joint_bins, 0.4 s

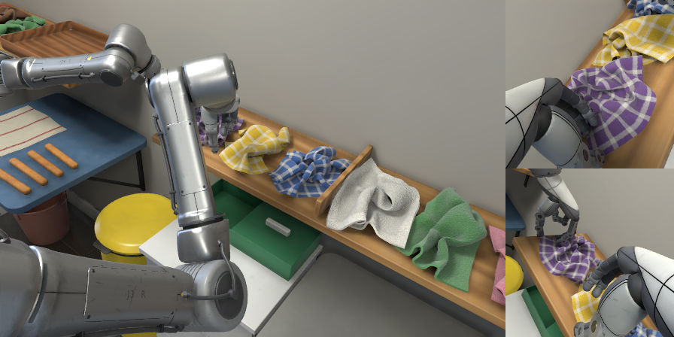R joints 44 18 -25 116 33 -98 21, 642 -47 1170, 7 5 -100, 82 57 9, 45, tips 14 20 134, 25 81 135, 7 81 135, -11 43 71. L joints 49 45 -45 107 45 -73 38, 704 159 1103, 2 -1 -100, -92 39 -2, 34, tips 14 -25 134, 26 -75 136, 7 -76 135, -11 -44 71. Torso joints 876. Base. Camera 137 -571 1637, 62 51 -60, 67 -74 7

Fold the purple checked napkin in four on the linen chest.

128 128 128 128 128 128 128 109 128 128 128 128 128 128 128 128 128 128 128 128 128 126 127 125 125 129 129 81 128 128 128 128 128 128 128 128 128 128 128 128 128 128 128 128
